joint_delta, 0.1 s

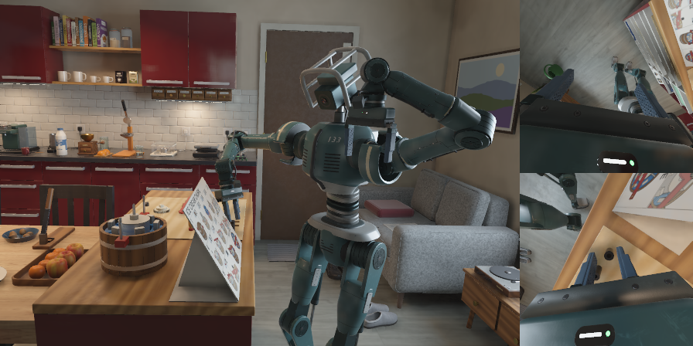R joints 64 83 -83 129 -91 66 -53, 308 -274 82, -3 28 -96, 99 11 1, 37. L joints 155 67 -117 108 -56 115 -137, 323 339 424, 0 0 -100, 0 -100 0, 110. Torso joints 480. Base. Camera 1154 917 564, -62 -76 -20, -78 63 3

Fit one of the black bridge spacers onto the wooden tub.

R510492464480486482484500 B500500500
